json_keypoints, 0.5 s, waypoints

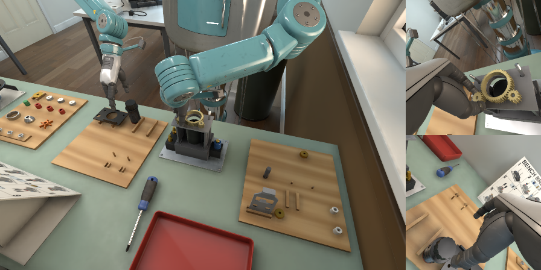R 440 -139 144, 0 0 -100, 95 31 0, 57, tips 15 -2 124, 15 96 125, 6 44 74. L 442 109 165, -1 0 -100, 67 74 0, 7, tips 15 -31 124, 16 -62 126, 7 -44 67. Base. Camera 785 376 567, -59 -33 -74, -49 87 1
{"right": {"points": [440.1, -139.1, 263.6, 403.5, -151.5, 143.6, 476.9, -127.3, 143.7], "thumb": [15.4, -2.4, 124.2], "index": [15.0, 96.2, 125.3], "middle": [6.1, 43.6, 74.2]}, "left": {"points": [442.5, 108.8, 284.8, 450.9, 119.4, 164.8, 432.6, 99.1, 164.8], "thumb": [15.3, -30.9, 124.5], "index": [15.5, -62.2, 125.8], "middle": [6.5, -44.2, 66.8]}, "base": [0.0, 0.0, 0.000]}

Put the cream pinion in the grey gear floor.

{"right": {"points": [440.3, -140.1, 263.4, 403.7, -151.7, 143.4, 476.3, -127.8, 143.3], "thumb": [15.9, -2.7, 124.8], "index": [15.0, 96.6, 125.1], "middle": [6.2, 43.7, 73.8]}, "left": {"points": [442.6, 108.9, 284.9, 453.2, 121.9, 164.9, 430.6, 96.8, 164.9], "thumb": [15.2, -26.3, 124.6], "index": [15.6, -67.3, 126.0], "middle": [6.5, -44.1, 67.7]}, "base": [0.3, 0.1, 0.000]}
